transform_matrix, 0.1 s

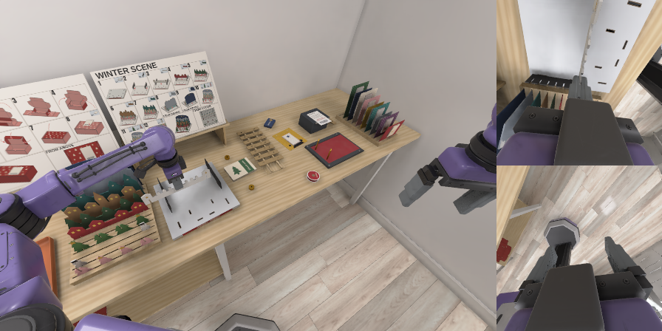R 400 -320 361, 0 0 -100, 0 -100 0, 94. L 514 330 127, -1 0 -100, -76 -65 0, 2. Base. Camera 129 13 703, 67 11 -74, 16 -99 0
right matrix: 1.000 -0.002 0.004 0.400 -0.002 -1.000 -0.001 -0.320 0.004 0.001 -1.000 0.361; gripper: 0.094
left matrix: 0.648 -0.761 -0.009 0.514 -0.761 -0.648 0.004 0.330 -0.009 0.004 -1.000 0.127; gripper: 0.002
base: 0.000 0.000 0.000

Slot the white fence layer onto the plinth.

right matrix: 1.000 -0.002 0.004 0.400 -0.002 -1.000 0.000 -0.320 0.004 0.000 -1.000 0.360
left matrix: 0.655 -0.756 0.001 0.536 -0.756 -0.655 -0.003 0.295 0.003 0.001 -1.000 0.108; gripper: 0.000
